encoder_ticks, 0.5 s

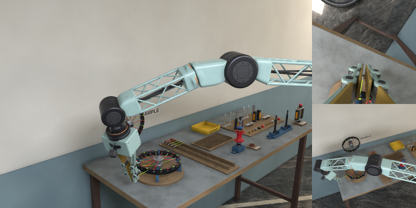R joints -16 80 33 -17 82 -47, 1042 182 87, -14 -34 -93, 92 -39 0, 6. Torso joints 260. Base. Camera 802 1319 733, 12 -95 -28, -99 -12 0
1871,2955,2419,1857,2976,1512,6,260,0,0,2048

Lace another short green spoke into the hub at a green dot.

1875,2945,2444,1856,2961,1512,0,260,0,0,2048
